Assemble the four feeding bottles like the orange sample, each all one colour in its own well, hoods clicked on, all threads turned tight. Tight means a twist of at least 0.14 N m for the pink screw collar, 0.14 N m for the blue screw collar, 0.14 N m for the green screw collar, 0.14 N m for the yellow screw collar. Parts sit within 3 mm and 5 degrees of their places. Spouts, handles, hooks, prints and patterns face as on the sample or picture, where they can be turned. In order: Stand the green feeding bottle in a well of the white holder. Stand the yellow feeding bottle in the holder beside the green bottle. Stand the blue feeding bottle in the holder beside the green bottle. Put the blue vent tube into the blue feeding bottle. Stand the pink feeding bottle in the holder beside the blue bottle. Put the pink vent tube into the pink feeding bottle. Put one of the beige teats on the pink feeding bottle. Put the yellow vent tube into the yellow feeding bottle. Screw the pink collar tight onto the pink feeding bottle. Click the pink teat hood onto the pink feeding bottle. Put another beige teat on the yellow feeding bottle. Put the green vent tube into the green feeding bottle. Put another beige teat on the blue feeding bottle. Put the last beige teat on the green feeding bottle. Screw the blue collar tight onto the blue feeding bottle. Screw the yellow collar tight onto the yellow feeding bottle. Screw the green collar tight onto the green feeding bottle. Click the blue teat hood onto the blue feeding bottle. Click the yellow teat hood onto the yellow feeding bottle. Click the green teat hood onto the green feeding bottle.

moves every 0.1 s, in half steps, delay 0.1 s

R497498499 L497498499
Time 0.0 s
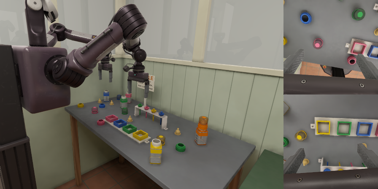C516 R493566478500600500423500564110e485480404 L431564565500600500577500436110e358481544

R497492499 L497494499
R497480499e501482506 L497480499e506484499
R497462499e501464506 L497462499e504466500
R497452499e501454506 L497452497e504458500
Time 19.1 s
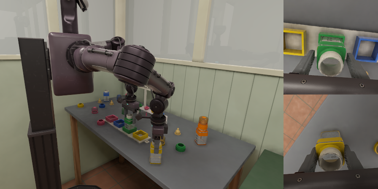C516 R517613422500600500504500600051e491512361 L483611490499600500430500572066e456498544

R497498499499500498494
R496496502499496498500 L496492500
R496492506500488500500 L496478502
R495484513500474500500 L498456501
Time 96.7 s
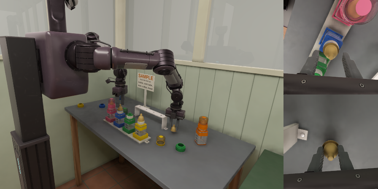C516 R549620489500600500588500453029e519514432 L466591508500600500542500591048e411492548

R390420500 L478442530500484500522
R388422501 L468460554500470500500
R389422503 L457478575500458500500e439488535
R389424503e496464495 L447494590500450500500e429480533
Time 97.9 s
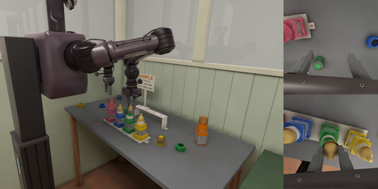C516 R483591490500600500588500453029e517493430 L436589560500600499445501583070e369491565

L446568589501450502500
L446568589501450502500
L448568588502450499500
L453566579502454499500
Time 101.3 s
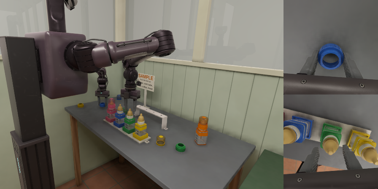C516 R483591490500600500588500453049e517494430 L419622590500600500401500514049e360512568

R538436443500478500500e493458422 L550418407500432500500
R560460424500468500500e492476400 L553418405501430502500
R577484414498460501500e493504389 L553418405498430501500e545464497
R585502412498456501500e492530391 L554418407498430501500e557442494
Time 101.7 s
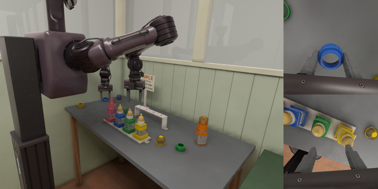C516 R491577478500600501595500469067e515485412 L430604570500600501406500466049e362507568

R590516419500454500500e491542403 L554418407498428501500e563428484
R593540429499454498500e492554425 L551422406500428500500e567428478
R594560437499454498500e493554446 L551424404500426500500e567428469
R594576446499456498500e496546467 L552438401498424501500e572442465
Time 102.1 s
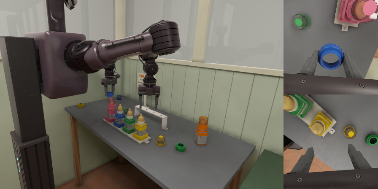C516 R511581461499600501600501502071e513494390 L442587550500600501437501422049e374492565

R595582457499460498500e500542487 L554454398497422499500e579460461
R597584462499462498500e506538504 L558480396497420499500e585480461
R599584470499460498500e513532518 L556504397500420500500e592494456
R596582478501462497500e518530534 L550532407500426500500e589518459
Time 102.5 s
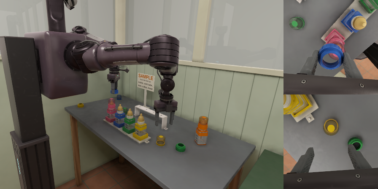C516 R532599451499600500594501533071e513504384 L455577527500600500491500400049e391482557

R586576485501468497500e519528542 L543546421499436498500e577538467
R563556493501476497500 L530542445499456498500
R538534500501484497500 L515528467499474498500
R516514501501492497500 L502512486499486498500
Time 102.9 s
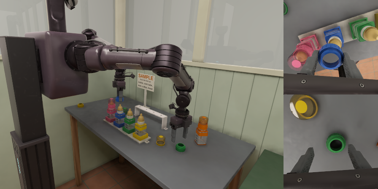C516 R551616446499600500584501554071e516510391 L465585510499600500536501407049e408488549

L496502495
hold
hold
hold
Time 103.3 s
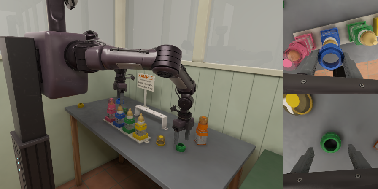C516 R553618446500600501582500557071e516510393 L465587508500600500542500409049e410490548

hold
R495498503
R495496504
hold
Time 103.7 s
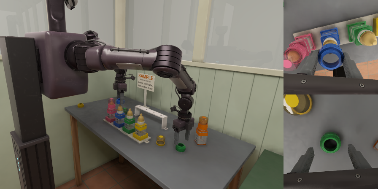C516 R553618447500600501582500557071e517510393 L466587508500600500542500409049e410490548

hold
R496498500
hold
R497498499 L497506499
L496518502
L496528502
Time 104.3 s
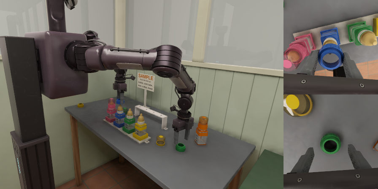C516 R553618447500600501582500557071e517510393 L466587508500600500542500409049e410490548

L496536500
L497536499
L497532499
L496526500
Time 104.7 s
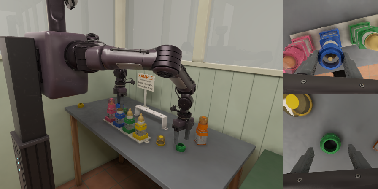C516 R553618447500600501582500557071e517510393 L466595508500600500542500409049e411495548

L496518500
L498514501e506504495
L498514501
L497508499500514500500
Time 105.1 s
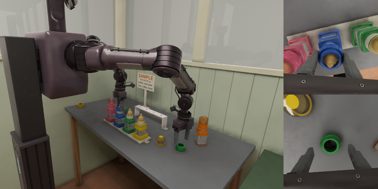C516 R553618447500600501582500557071e517510393 L466600508500600500542500409049e413497548

L497504499499536498500
L497504499500564500500
L497504499500592500500e510472482
L497504499500606500500
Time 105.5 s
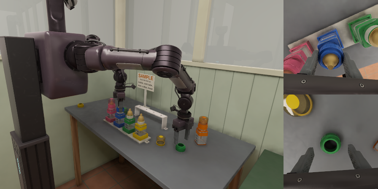C516 R553618447500600501582499557071e517510393 L466601508500600500516500401049e413496547

L497504499500610500500
L497504499500610500500e510470478
L496504500500612500500
L496504500500612500500e512470473
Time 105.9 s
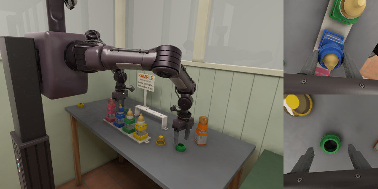C516 R553618447500600501582500557071e517510393 L466601508500600500440500420049e415488543

L497504499500610500500
L497504499500610500500e513472466
L496504500500610500500e508484479
L496504500500612500500
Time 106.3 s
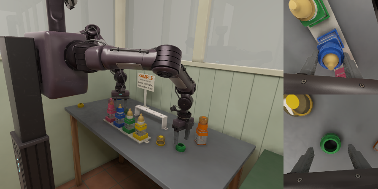C516 R553618447500600501582500557071e517510393 L466601508500600500400500492049e416481537

L496504500500612500500e506500493
L496504500500612500500e503510503
L496504500500610500500e503510503
L496504500500610500500e505506497
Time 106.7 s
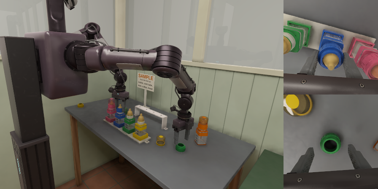C516 R553618447500600501582500557071e517510393 L466601508500600500427500569049e417480536

L496504500500612500500e504508500
L496504500500612500500e505506497
L496504500500610500500e505502496
L496504500500610500500e505506497
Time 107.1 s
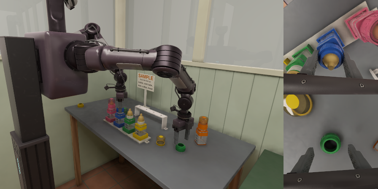C516 R553618447500600501582500557071e517510393 L466601508500600500502500600049e417480536

L496504500500612500500e503510503
L496504500500612500500e505504496
L496504500500610500500e506502493
L497504499500610500500e504506500
